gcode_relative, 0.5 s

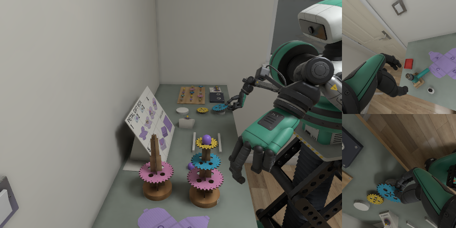R 123 -683 52, 94 -8 -33, -33 3 -95, 0, tips 16 41 123, 23 56 124, 6 55 123, -10 42 56, -22 42 51. L 458 379 407, 0 -2 -100, -93 -36 0, 59, tips 15 -10 124, 24 -84 126, 6 -84 126, -10 -40 66, -21 -39 60. Base. Camera 676 780 751, -11 -89 -44, -99 14 -3

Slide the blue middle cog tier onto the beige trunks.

T1 G91 G1 X12.2 Y12.6 Z31.6 A-0.2 B0.5 C2.2 S0.0
T2 G91 G1 X0.0 Y0.0 Z0.0 A0.0 B0.0 C0.0 S58.5
